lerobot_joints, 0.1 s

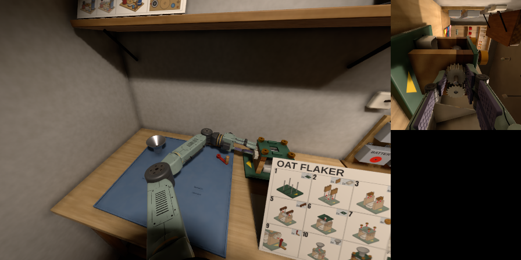R joints -29 75 86 66 16 78 2, 747 -276 101, -44 -90 -1, 0 -1 100, 34. Torso joints 601. Base. Camera 245 1 550, 83 1 -56, 1 -100 0
{"j1.pos": -28.7, "j2.pos": 74.6, "j3.pos": 85.6, "j4.pos": 66.4, "j5.pos": 15.8, "j6.pos": 78.4, "j7.pos": 2.2, "grip.pos": 28, "t1.pos": 601.2, "forward.pos": 0.0, "left.pos": 0.0, "turn_left.pos": 0.0}

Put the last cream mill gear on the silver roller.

{"j1.pos": -28.7, "j2.pos": 74.6, "j3.pos": 85.7, "j4.pos": 66.4, "j5.pos": 15.7, "j6.pos": 78.5, "j7.pos": 2.2, "grip.pos": 39, "t1.pos": 601.2, "forward.pos": 0.0, "left.pos": -0.1, "turn_left.pos": 0.0}
